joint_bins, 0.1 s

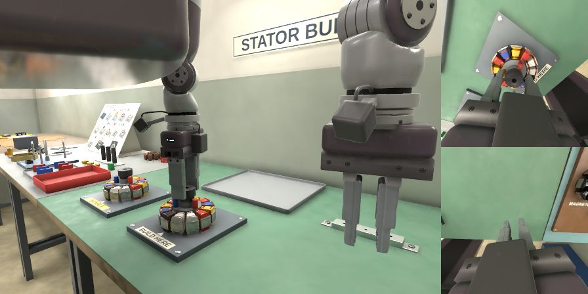R joints 18 44 29 121 -2 -13 -45, 295 -263 112, 0 1 -100, 48 -88 0, 19. L joints -35 15 80 90 2 -5 -20, 229 71 86, 0 0 -100, -80 -60 0, 48. Torso joints 855. Base. Camera 18 -406 259, 52 84 -17, 84 -53 -2

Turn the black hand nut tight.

128 133 129 124 128 126 128 53 127 138 124 127 135 123 167 130 133 128 128 128
